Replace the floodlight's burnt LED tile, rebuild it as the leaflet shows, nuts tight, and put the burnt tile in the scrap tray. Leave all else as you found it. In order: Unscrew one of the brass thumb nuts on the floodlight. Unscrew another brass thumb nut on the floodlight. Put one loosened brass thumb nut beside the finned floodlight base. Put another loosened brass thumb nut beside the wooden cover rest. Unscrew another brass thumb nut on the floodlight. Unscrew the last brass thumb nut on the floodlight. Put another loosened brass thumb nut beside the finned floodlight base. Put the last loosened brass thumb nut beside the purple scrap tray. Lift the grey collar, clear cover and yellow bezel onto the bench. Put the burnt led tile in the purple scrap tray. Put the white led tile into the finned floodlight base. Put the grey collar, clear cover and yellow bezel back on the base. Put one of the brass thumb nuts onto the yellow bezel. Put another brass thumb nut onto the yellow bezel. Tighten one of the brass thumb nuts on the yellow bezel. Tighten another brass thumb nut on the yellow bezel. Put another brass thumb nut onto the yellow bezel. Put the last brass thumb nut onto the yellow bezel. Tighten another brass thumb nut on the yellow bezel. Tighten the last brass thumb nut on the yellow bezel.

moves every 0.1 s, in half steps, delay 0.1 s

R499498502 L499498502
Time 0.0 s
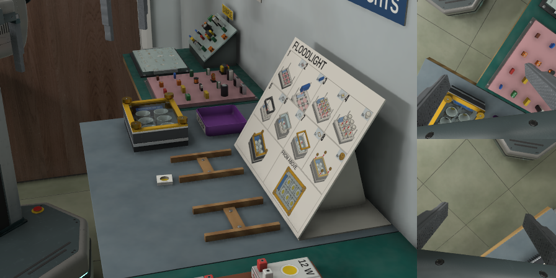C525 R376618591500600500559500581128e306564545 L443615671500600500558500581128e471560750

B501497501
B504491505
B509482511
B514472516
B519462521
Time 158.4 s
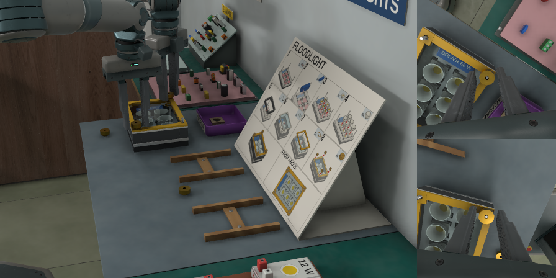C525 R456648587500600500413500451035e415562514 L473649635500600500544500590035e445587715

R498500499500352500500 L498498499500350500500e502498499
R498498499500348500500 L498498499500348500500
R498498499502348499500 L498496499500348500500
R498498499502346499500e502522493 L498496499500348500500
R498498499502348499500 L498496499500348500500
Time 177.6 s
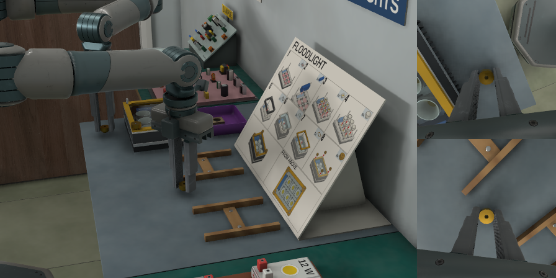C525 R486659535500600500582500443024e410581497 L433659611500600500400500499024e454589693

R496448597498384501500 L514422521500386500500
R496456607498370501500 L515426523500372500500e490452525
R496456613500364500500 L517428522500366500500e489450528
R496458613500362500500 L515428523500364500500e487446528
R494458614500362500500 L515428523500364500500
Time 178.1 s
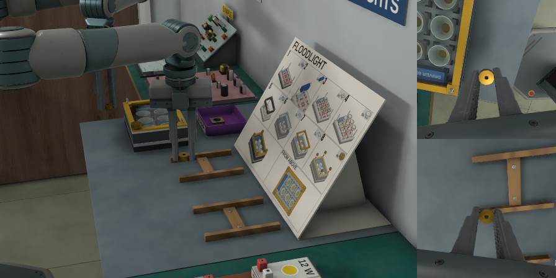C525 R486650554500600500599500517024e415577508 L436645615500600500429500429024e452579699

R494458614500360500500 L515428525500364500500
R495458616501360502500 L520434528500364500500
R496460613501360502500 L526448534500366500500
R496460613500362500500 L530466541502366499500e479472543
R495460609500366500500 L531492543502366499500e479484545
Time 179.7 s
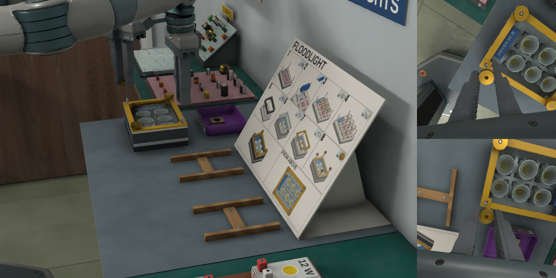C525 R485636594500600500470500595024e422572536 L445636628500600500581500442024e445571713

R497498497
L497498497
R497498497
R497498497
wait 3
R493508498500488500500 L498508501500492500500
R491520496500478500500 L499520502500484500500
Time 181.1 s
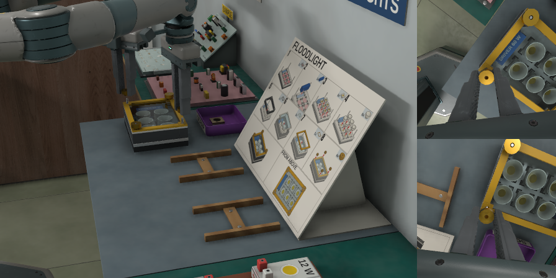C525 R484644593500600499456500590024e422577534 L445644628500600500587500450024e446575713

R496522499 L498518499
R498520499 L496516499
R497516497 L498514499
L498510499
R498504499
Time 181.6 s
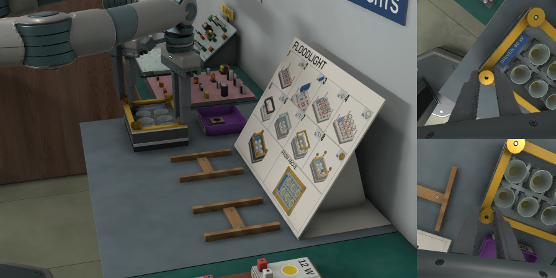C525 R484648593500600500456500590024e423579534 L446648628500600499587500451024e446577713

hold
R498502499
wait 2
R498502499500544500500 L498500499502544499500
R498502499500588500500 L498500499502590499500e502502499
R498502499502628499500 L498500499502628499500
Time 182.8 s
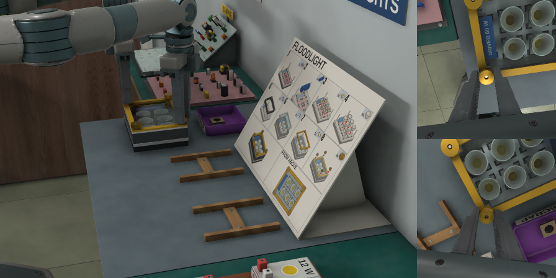C525 R484648593500600500553500585024e423577534 L446648628500600500503500400024e446579713

R498500499501656498500 L498500499500654500500e501508502
R498500499499654498500 L498500499500654500500
R498500499499654498500 L498500499500656500500
R498500499499654498500 L498500499500654500500e501504496
R498500499499654498500 L498500499500654500500
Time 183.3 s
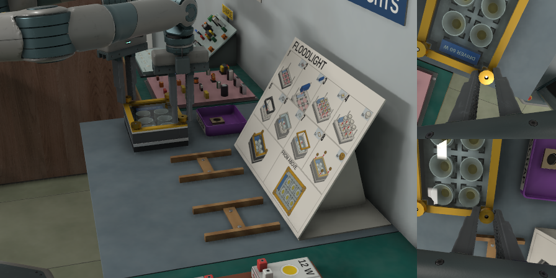C525 R484648593500600500600500499024e422576534 L446648628500600500417500444024e446580713

R498500499499652498500 L498498499499654498500
R498500499499652498500 L498498499499654498500
R498500499499652498500 L498498499500654500500e501508498
R498500499499654498500 L498498499500654500500
R498500499499654498500 L497498497502654499500
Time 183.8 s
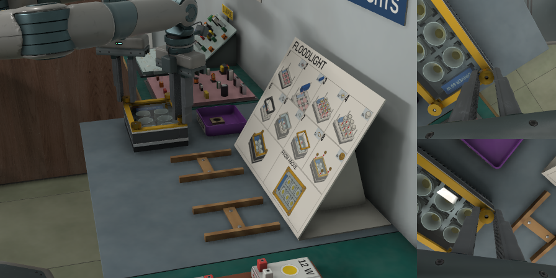C525 R484648593500600500553500415024e422574534 L446648628500600500409500541024e446581713

R498500499499654498500 L497498497499654498500e501504496
R498500499499652498500e501488510 L496498499499652498500
R498500499499652498500 L496498499500652500500
R498500499500652500500 L496498499500652500500
R498500499500654500500 L496498499500654500500e501506496
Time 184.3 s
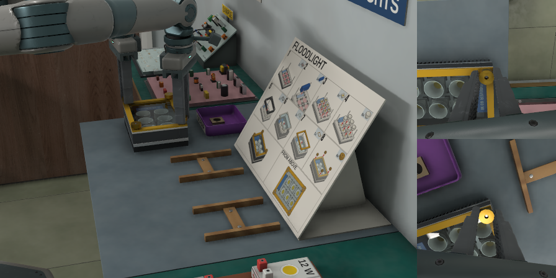C525 R484648593500600500456500410024e422571535 L446648628500600500485500599024e446582713

R497500497500654500500 L496498499500654500500
R497498497500654500500 L496498499500654500500
R497498497500646500500 L496498499500646500500
R497498497498608501500 L496498499500608500500e500502500
R497498497498564501511 L496498499500564500511
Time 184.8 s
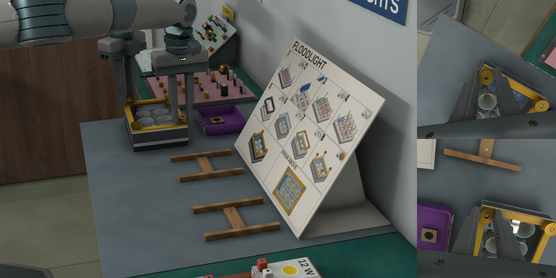C525 R484648594500600500401500487024e422568535 L446648628500600500575500566024e446583713

hold
R498498499
hold
R498498499500494500500 L499498498500494500500
R498498499500456500500 L498498499500456500500
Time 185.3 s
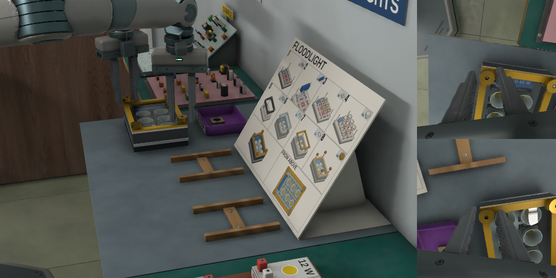C525 R484648593500600500400500506035e422568536 L445648628500600500586500551035e446582713

R498498499500412500500 L498498499500412500500
R498498499500376500500 L498498499500376500500
R498498499500358500500 L498498499500358500500e500498500
R496498499500350500500 L498498499500350500500
R496498499500348500500 L498498499500348500500
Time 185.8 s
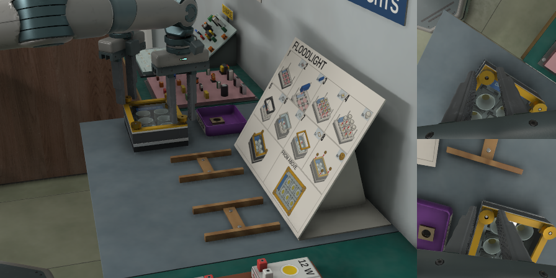C525 R484648593500600499415500447035e422570535 L446648628500600500540500592035e446582713

R496498499500348500500 L498498499500348500500e500496500
R498500499500348500500 L498498499500348500500
R498498499500346500500 L498498499500348500500
R498498499500346500500 L498496499500346500500e500494500
R498496499500346500500 L498498499500346500500
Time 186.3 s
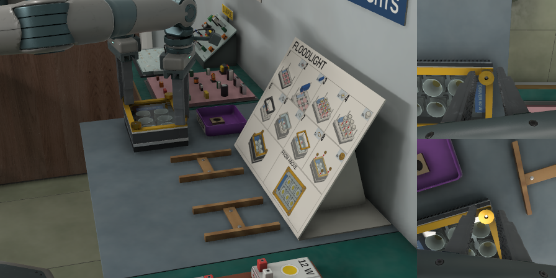C525 R484648593500600499500499400035e422573534 L446648628500600500444500583035e446581713

R498498499500348500500 L498498499500346500500
R498498499501348502500 L498498499500348500500e500492500
R498498499500348500500 L498498499500348500500
R498498499500348500500 L498498499500348500500
R496498499500348500500 L498498499500348500500
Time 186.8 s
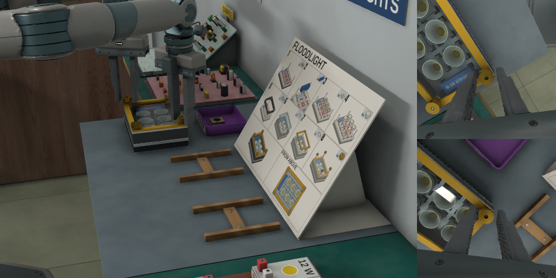C525 R484648593500600500584500446035e422575534 L446648628500600500400500497035e446580713

R498498499500346500500 L498498499500346500500e500494500
R498498499500346500500 L498498499500346500500
R498498499500346500500 L498498499500346500500
R498498499498348501500 L498498499500348500500
R498498499498348501500 L498498499500348500500e500496500
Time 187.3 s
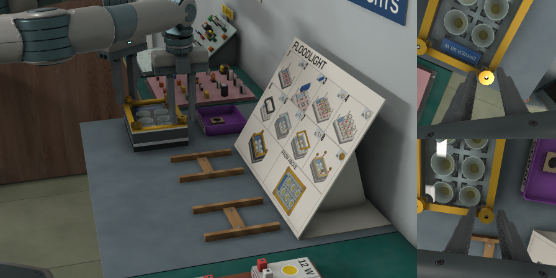C525 R484648593500600500590500543035e422577533 L446648628500600500449500414035e446579713

R498498499498348501500 L498498499500348500500
R496498499500348500500 L498498499500348500500
R496498499500348500500 L496498499500346500500e499492498
R498498499500346500500 L498498499500346500500
R498498499500354500500 L498498499500354500500
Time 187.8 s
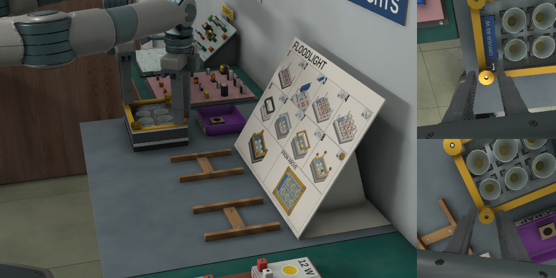C525 R484648593500600500512500599035e423579533 L446648628500600500546500411035e446578713

R498498499500392500500 L498498501500392500500
R498498499500436500500 L498498499500436500500
hold
R498498499500490500465 L498498499502490499465
hold
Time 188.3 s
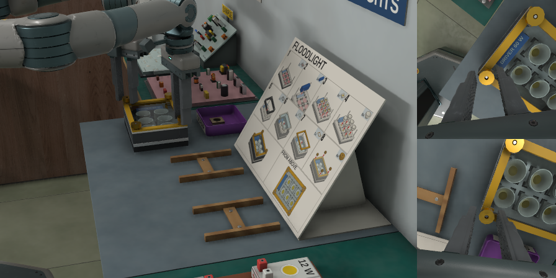C525 R484648593500600500456500590035e423580533 L446648628500600499587500450035e446577713

hold
L498498499500500500500
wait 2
R498498499500544500500 L498498499500546500500
R498498499500590500500 L498498499500590500500e501504502
R498498499500628500500 L498498499500628500500
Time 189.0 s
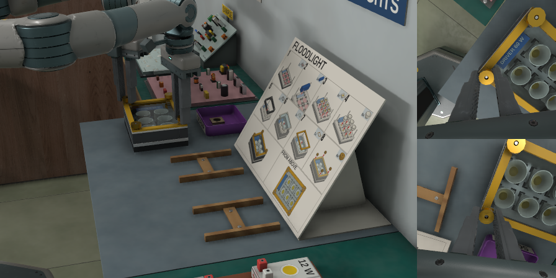C525 R484648593500600500464500593024e423579533 L446648628500600500582500443023e446578713

R498498499500644500500 L498498499500644500500
R498498499500650500500e500490506 L498498499500650500500e500502500
R498498499500652500500 L498498499500652500500
R498498499500652500500 L498498499500652500500
R498498499500652500500 L498498499499652498500
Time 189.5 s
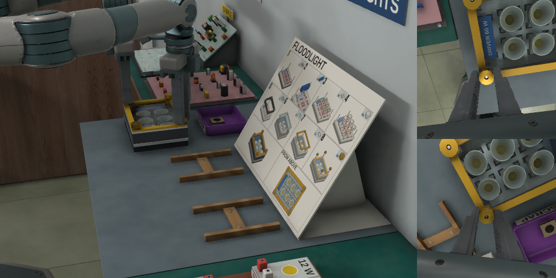C525 R484648593500600500554500584024e422577534 L446648628500600500502500400023e446578713

R498498499500652500500 L498498499499652498500
R498498499499652498500 L498498499499652498500e500504500
R498498499499654498500 L498498499500654500500
R498498499499654498500 L498498499500654500500
R498498499500654500500 L498498499500654500500
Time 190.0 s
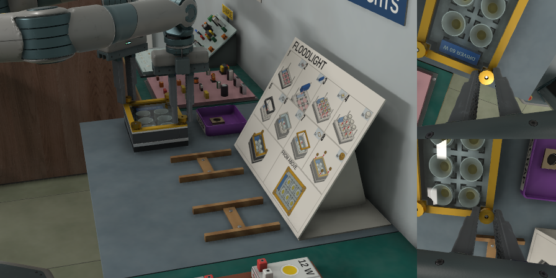C525 R484648593500600500600500499024e422576534 L446648628500600500417500445023e446579713

R498498499499652498500 L498498499500652500500e501508498
R498498499499652498500 L498498499500652500500
R498498499499652498500 L498498499499652498500
R498498499499654498500 L498498499499654498500e500506500
R498498499499654498500 L498498499500654500500
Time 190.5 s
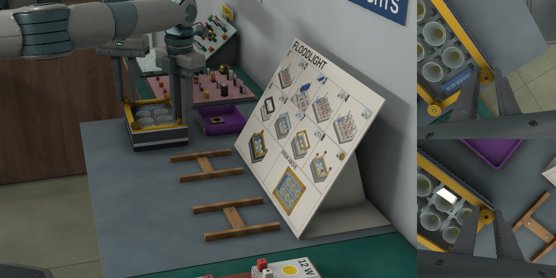C525 R484648593500600500553500415024e422574534 L446648628500600500409500541023e446581713

R498498499499654498500 L496498499500654500500
R498498499499652498500 L496498499500654500500e501506502
R498498499499652498500 L496498499500652500500
R498498499499652498500 L496498499500652500500
R498498499500654500500 L496498499500652500500e500502500
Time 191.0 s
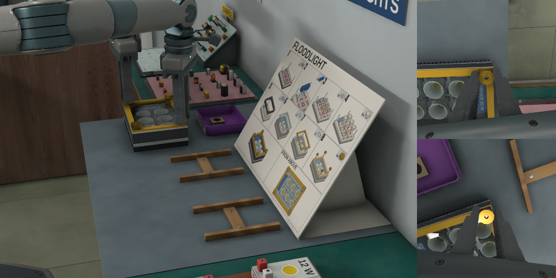C525 R484648593500600500457500410024e422572535 L446648628500600500486500599023e446582713

R498498499500654500500e500484515 L496498499500654500500
R498498499500654500500 L496498499500654500500
R498498499499646498500 L496498499500646500500
R498498499499608498500 L496498499500608500500
R498498499500564500511 L496498499500564500512
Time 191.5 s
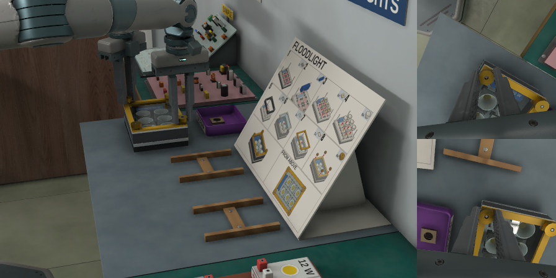C525 R484648593500600500401500487024e422568536 L446648628500600500575500566023e446582713

hold
hold
hold
R497498497499494498500 L499498498500494500500
R497498497499456498500 L498498499500456500500
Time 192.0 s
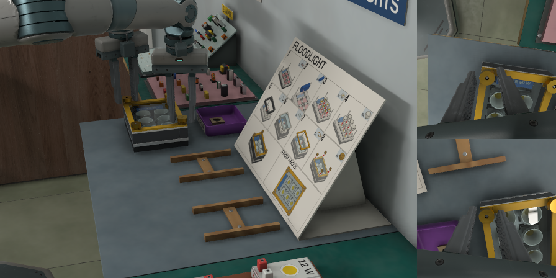C525 R484648594500600500400500506035e422567536 L445648628500600500586500551035e446583713

R497498497500412500500 L498498499500412500500
R498498499500376500500 L498498499500376500500e500496500
R498498499500358500500 L498498499500358500500
R498498499500350500500 L498498499500350500500
R496498499500348500500 L498496499500348500500
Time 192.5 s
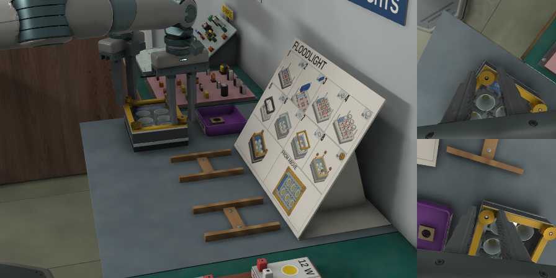C525 R484648593500600500416500447035e422570535 L446648628500600500540500592035e446582713

R496498501500348500500 L498496499500348500500e500496500
R496498499500348500500 L498498499500348500500
R498498499500348500500 L498498499500348500500
R498496499500346500500 L498498499500346500500e500496500
R498498499500346500500 L498498499500346500500
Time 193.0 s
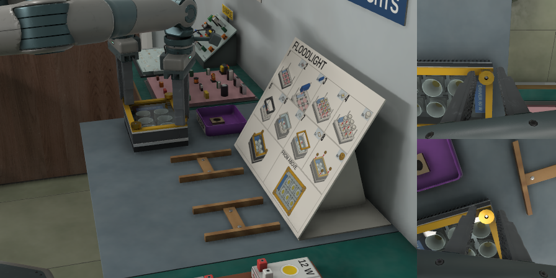C525 R484648593500600500500500400035e422573534 L446648628500600500444500583035e446581713

R498498499500346500500 L498498499500346500500
R498498499500348500500 L498498499500348500500e500496500
R498498499500348500500 L498498499500348500500
R498498499500348500500 L498498499500348500500e499488498
R498498499500348500500 L498498499500348500500
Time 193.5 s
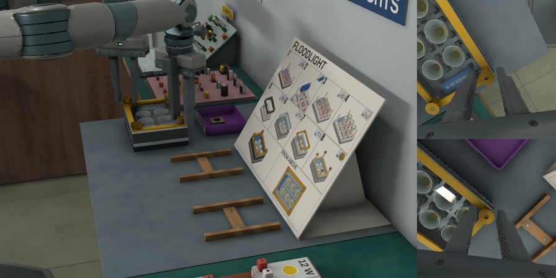C525 R484648593500600500584500446035e422575534 L446648628500600500400500497035e446580713

R498498499500346500500 L498498499500348500500
R498498499500346500500 L498498499500346500500
R498498499500346500500 L498498499500346500500
R496498499500348500500 L498498499500346500500e500496500
R498498499500348500500 L498498499500348500500
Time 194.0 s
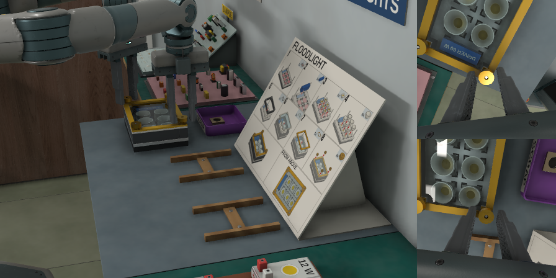C525 R484648593500600500590500543035e422577534 L446648628500600500449500414035e446579713

R498498499500348500500 L498498499500348500500
R498498499500348500500 L496498499500348500500e499490498
R498498499498348501500 L498498499500348500500
R498498499498346501500 L498498499502346499500
R496496499500354500500 L498498499500354500500
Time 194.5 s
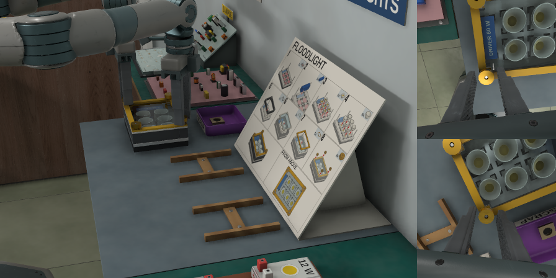C525 R484648593500600500512500599035e423579534 L446648628500600499545499411035e446578713

R496498499500392500500 L498496499500392500500
R498498499500436500500 L498496499500436500500
R498498499
R498498499500490500465 L498498499500490500464
hold
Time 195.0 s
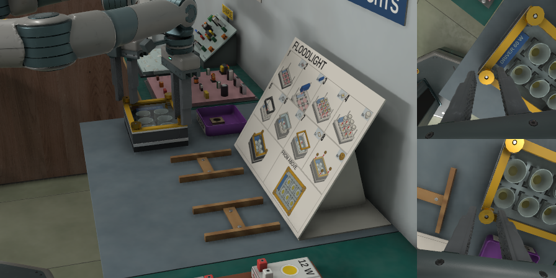C525 R484648593500600500456500590035e423579534 L446648628500600500587500450035e446578713

hold
hold
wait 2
R498498499500544500500 L498498499500544500500
R498498499500590500500 L498498499500590500500e501502496
R498498499500628500500 L498498499502628499500
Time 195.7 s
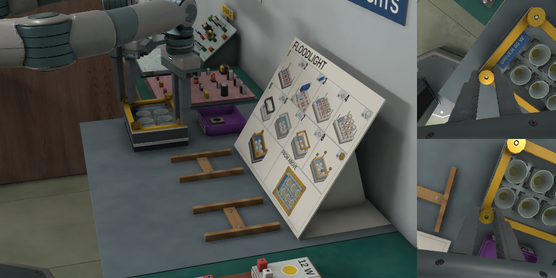C525 R484648593500600500464500593024e423579534 L446648628500600500582500443024e446578713

R498498499499644498500 L498498499502644499500
R498498499499650498500 L498498499502650499500e502508501
R498498499499652498500 L498498499500652500500
R498498499499652498500 L498498499500652500500e501506502
R498498499499652498500e500490506 L498498499500652500500
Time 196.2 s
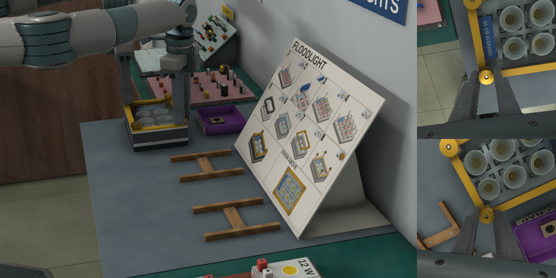C525 R484648593500600500554500584024e423578534 L446648628500600500502500400024e446579713

R498498499499652498500 L498498499500652500500
R498498499501652498500 L498498499500652500500
R498498499501654498500 L498498499500654500500e501508498
R498498499501654498500 L498498499499654498500
R498498499501654498500 L498498499499654498500
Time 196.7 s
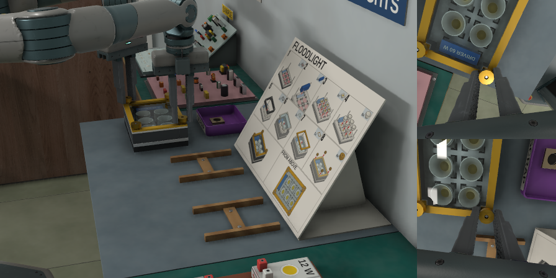C525 R484648593500600500600500499024e422576534 L446648628500600500417500445024e446580713

R498498499499652498500 L498498499499652498500e500506500
R498498499499652498500 L498498499500652500500
R498498499499652498500 L498498499500652500500
R498498499499654498500 L498498499499654498500e500504500
R498498499499654498500 L497498497499654498500
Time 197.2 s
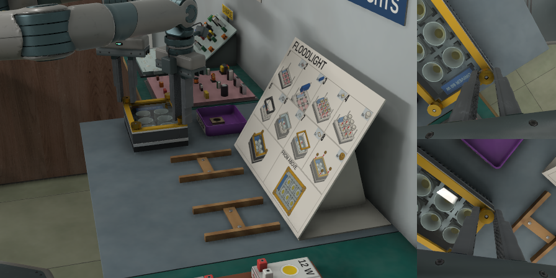C525 R484648593500600500553500415024e422575534 L446648628500600500409500540024e446581713

R498498499499654498500 L495498497499654498500
R498498499499652498500 L496498499499654498500
R498498499499652498500 L496498499500652500500e500506500
R498498499499652498500e499482511 L496498499500652500500
R498498499499654498500 L496498499500652500500
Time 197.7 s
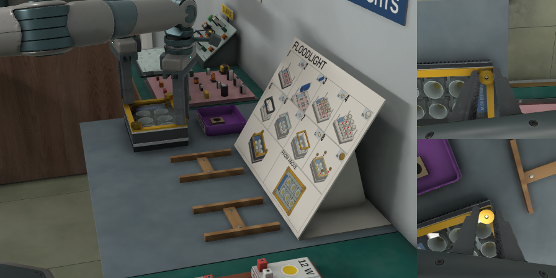C525 R484648593500600500457500410024e422572534 L446648628500600500486500599024e446582713

R498498499500654500500 L496498499500654500500
R497498497500654500500 L496498499500654500500e500506500
R497498497500646500500 L496498499500646500500
R497498497500608500500 L496498499500608500500
R497498497500564500511 L496498499500564500511
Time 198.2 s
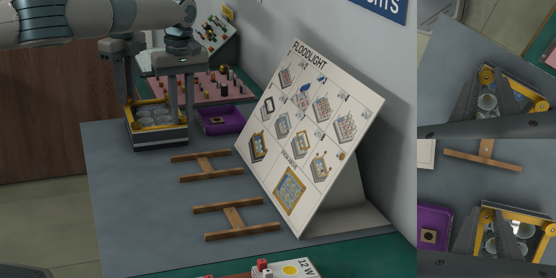C525 R484648594500600500401500487024e422568535 L446648628500600500575500566024e446583713

hold
R498498499500510500500
hold
R498498501500494500500 L498500499500494500500
R498498499500456500500 L498500499500456500500
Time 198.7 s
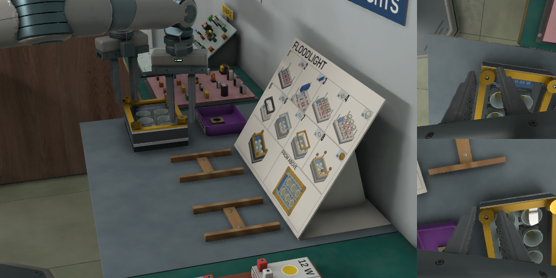C525 R484648593500600500400500506035e422568536 L445648628500600500586500551035e446583713

R498498499500412500500 L498498499500412500500e500496500
R498498499500376500500 L498498499500376500500
R496498499500358500500 L498498499500358500500
R496498499500350500500 L498498499500350500500e500494500
R498498499500348500500 L498498499500348500500
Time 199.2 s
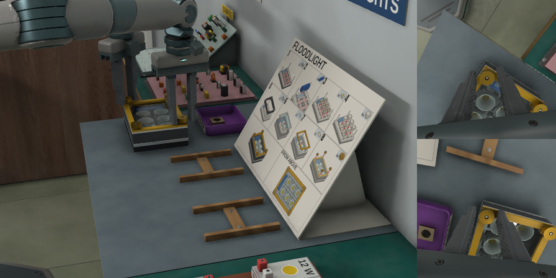C525 R484649593500600500416500447035e422571535 L445649628500600500540500592035e446582713

R498498499500348500500 L498496499500348500500
R498498499500348500500 L498496499500348500500
R498498499500348500500 L498498499500348500500e501494496
R498498499500346500500 L498498499500346500500
R498496499500346500500 L498498499500346500500
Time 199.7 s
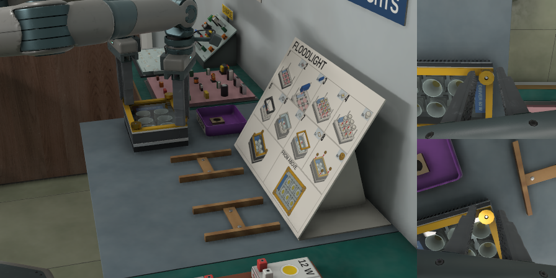C525 R484649593500600500500500400035e422574535 L446648628500600500444500583035e446581713

R498498499500346500500 L498498499500346500500
R496498499500348500500 L498498499500348500500e501498502
R498498499500348500500 L498498499500348500500
R498498499500348500500 L498498499500348500500
R498498499500348500500 L498498499500348500500e500494500
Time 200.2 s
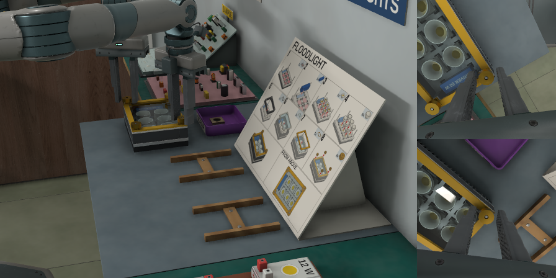C525 R484648593500600500584500446035e422576534 L446648628500600500400500497035e446580713

R498498499500346500500 L498498499500346500500
R498498499500346500500 L498498499500346500500
R496498499500346500500 L498498499500346500500e499494504
R496498499500348500500 L498498499499348498500
R498498499500348500500 L498498499499348498500
